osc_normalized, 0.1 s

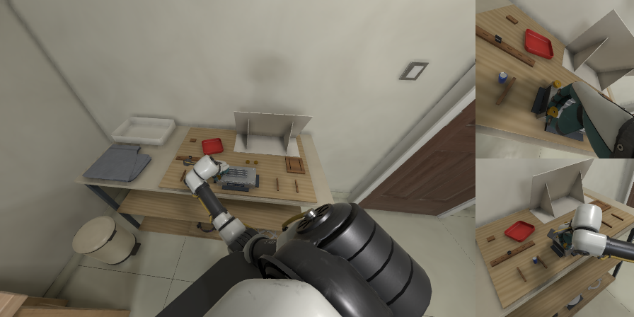R 501 -289 77, -1 0 -100, 56 -83 -1, 15, tips 17 32 124, 24 62 125, 6 63 125, -10 40 59, -21 40 54. Base. Head -39 45. Camera 57 -53 719, 54 -44 -72, -63 -78 0

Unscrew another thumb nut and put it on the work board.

[0.004, -0.002, 0.000, 0.015, 0.006, 0.310, 1.00, -0.006, -0.006, 0.000, 0.000, 0.000, 0.000, 0.000, 0.000, 0.000, 0.000, 0.000, 0.000, -0.003, 0.005, -0.007, 0.000, 0.000, 0.000, 0.000, 0.000]
